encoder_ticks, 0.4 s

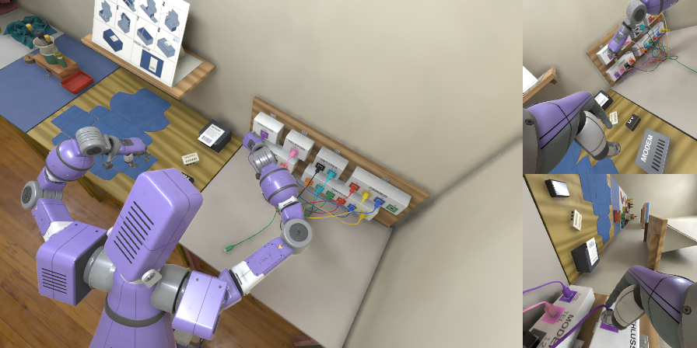R joints 121 44 -90 84 69 -33 -38, 725 -164 229, 75 -23 -62, 30 95 0, 1, tips 15 34 124, 16 58 126, 7 43 74, -10 40 66. L joints 84 59 -22 122 82 -94 15, 459 220 264, 0 -1 -100, -82 57 -1, 15, tips 15 -25 124, 15 -68 125, 6 -43 75, -10 -40 67. Torso joints 387. Base. Camera -29 -278 1251, 51 5 -86, 27 -96 10
3427,2546,1022,3008,2828,1669,1612,1,15,34,124,16,58,126,7,43,74,-10,40,66,3004,2714,1801,3439,2985,975,2215,15,15,-25,124,15,-68,125,6,-43,75,-10,-40,67,387,0,0,2048

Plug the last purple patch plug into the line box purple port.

3428,2533,1024,2980,2852,1671,1585,0,16,45,120,18,44,120,6,43,71,-10,40,64,3005,2713,1799,3437,2984,975,2215,16,15,-25,125,16,-68,126,6,-43,74,-10,-40,67,387,0,0,2048
